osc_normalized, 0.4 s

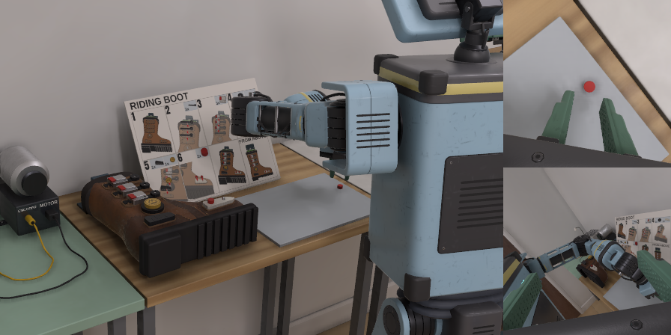R 343 -205 485, 12 99 -7, 93 -14 -35, 110. L 477 57 62, 29 -16 -94, -51 -86 -1, 31. Base. Camera -1331 857 978, 87 -26 -42, -27 -96 5

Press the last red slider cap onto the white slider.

[0.000, 0.000, 0.000, 0.000, 0.000, 0.000, -1.00, 0.027, -0.050, -0.033, 0.000, 0.000, 0.000, 0.44, 0.000, 0.000, 0.000]
